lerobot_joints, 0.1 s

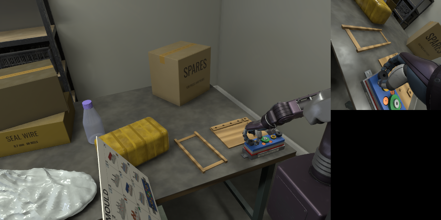R joints 121 44 -125 125 69 -41 55, 457 -71 75, 0 0 -100, 80 60 0, 21, tips 13 20 104, 20 53 105, 5 53 105, -8 34 55, -18 33 50. Torso joints 480. Base. Camera -256 405 741, 84 -14 -52, -20 -98 -7
{"j1.pos": 120.7, "j2.pos": 44.1, "j3.pos": -125.4, "j4.pos": 125.0, "j5.pos": 68.6, "j6.pos": -40.6, "j7.pos": 55.2, "grip.pos": 26, "thumb_x.pos": 12.7, "thumb_y.pos": 19.5, "thumb_z.pos": 104.0, "index_x.pos": 19.8, "index_y.pos": 52.8, "index_z.pos": 104.9, "middle_x.pos": 5.2, "middle_y.pos": 53.2, "middle_z.pos": 105.1, "ring_x.pos": -8.3, "ring_y.pos": 33.6, "ring_z.pos": 54.8, "little_x.pos": -18.1, "little_y.pos": 33.1, "little_z.pos": 49.9, "t1.pos": 479.8, "forward.pos": 0.0, "left.pos": 0.0, "turn_left.pos": 0.0}

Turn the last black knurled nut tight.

{"j1.pos": 120.5, "j2.pos": 44.1, "j3.pos": -125.3, "j4.pos": 125.1, "j5.pos": 68.1, "j6.pos": -41.0, "j7.pos": 56.1, "grip.pos": 4, "thumb_x.pos": 16.7, "thumb_y.pos": 55.5, "thumb_z.pos": 88.0, "index_x.pos": 16.8, "index_y.pos": 34.8, "index_z.pos": 97.9, "middle_x.pos": 4.2, "middle_y.pos": 36.2, "middle_z.pos": 96.1, "ring_x.pos": -8.3, "ring_y.pos": 33.3, "ring_z.pos": 52.2, "little_x.pos": -17.1, "little_y.pos": 33.1, "little_z.pos": 47.9, "t1.pos": 479.8, "forward.pos": 0.0, "left.pos": 0.0, "turn_left.pos": 0.0}
